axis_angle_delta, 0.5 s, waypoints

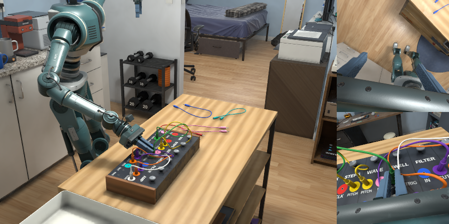R 475 -642 886, 83 -34 -44, -38 -92 0, 10. L 330 252 1273, 0 0 -100, 0 -100 0, 110. Base. Camera 597 -1917 1621, -4 91 -41, 100 4 1

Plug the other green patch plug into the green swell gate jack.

right position: 0.1 -0.2 -0.1; rotation: 0.43 0.90 0.00 7.0; gripper: 0.0
left position: 0.1 -0.1 0.0; rotation: 0.70 0.71 0.03 0.1
base: 0.0 0.0 0.0
